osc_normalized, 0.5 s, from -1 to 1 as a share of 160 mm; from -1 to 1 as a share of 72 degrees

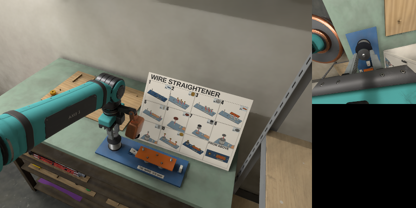R 517 -219 101, 0 0 -100, 93 -37 0, 35. Camera -41 -347 763, 74 -4 -67, 1 -100 7

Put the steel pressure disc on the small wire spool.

[0.001, 0.000, 0.005, 0.000, 0.000, 0.000, 0.53]
